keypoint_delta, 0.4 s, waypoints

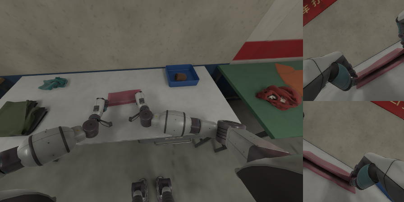R -101 650 496, -16 74 65, -12 -67 73, 0, tips 21 49 154, 32 63 155, 6 63 154. L -350 650 443, -5 74 67, 11 67 -73, 0, tips 21 -48 153, 30 -65 156, 6 -52 149. Base. Head -6 54. Camera 1485, 0 81 58, 100 0 0

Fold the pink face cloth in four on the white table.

R502498498503518480497482520t501486499i497519499m500517501 L500496498503517481497483519t501513500i501483498m500472505 B500500500 E501500
